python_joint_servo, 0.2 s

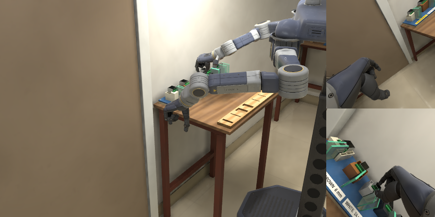R joints 33 71 -100 96 15 -74 69, 580 -128 127, 27 -25 -93, 96 9 25, 6, tips 15 32 125, 15 62 126, 6 43 74, -10 40 66, -21 39 59. L joints 103 89 -96 83 115 -55 -45, 390 539 180, 0 0 -100, -96 26 0, 43, tips 15 -7 125, 15 -86 125, 6 -43 74, -10 -40 66, -21 -39 59. Torso joints 642. Base. Camera -155 1599 880, 44 -77 -46, -88 -48 -3
right.servo_j([0.580, 1.241, -1.749, 1.673, 0.269, -1.294, 1.211])
right.gripper.move(0.006)
right.move_thumb(0.015, 0.032, 0.125)
right.move_index(0.015, 0.062, 0.126)
right.move_middle(0.006, 0.043, 0.074)
right.move_ring(-0.010, 0.040, 0.066)
right.move_little(-0.021, 0.039, 0.059)
left.servo_j([1.794, 1.554, -1.676, 1.443, 2.007, -0.957, -0.779])
left.gripper.move(0.043)
left.move_thumb(0.015, -0.007, 0.125)
left.move_index(0.015, -0.086, 0.125)
left.move_middle(0.006, -0.043, 0.074)
left.move_ring(-0.010, -0.040, 0.066)
left.move_little(-0.021, -0.039, 0.059)
torso.move(0.642)
base.move(0.000, 0.000, 0.000)

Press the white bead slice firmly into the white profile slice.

right.servo_j([0.583, 1.211, -1.778, 1.646, 0.231, -1.263, 1.233])
right.move_thumb(0.015, 0.031, 0.125)
right.move_middle(0.006, 0.043, 0.075)
right.move_little(-0.021, 0.039, 0.060)
left.servo_j([1.794, 1.553, -1.678, 1.443, 2.006, -0.955, -0.780])
left.move_index(0.015, -0.087, 0.126)
left.move_little(-0.021, -0.040, 0.059)
